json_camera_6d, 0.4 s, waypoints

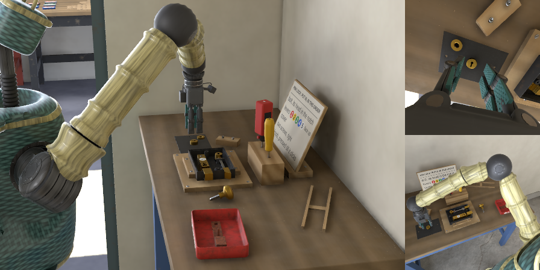R -30 -32 2253, 0 93 36, 19 35 -92, 45. Base. Camera 852, 0 -93 -36
{"arm": {"position": [-0.030, -0.032, 2.253], "rotation": [0.982, -0.070, 0.178, 0.191, 0.354, -0.915], "gripper": 0.045}, "base": [0.000, 0.000, 0.000]}

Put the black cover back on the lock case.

{"arm": {"position": [-0.029, 0.015, 2.273], "rotation": [0.985, -0.063, 0.161, 0.173, 0.353, -0.919], "gripper": 0.045}, "base": [0.000, 0.000, 0.000]}
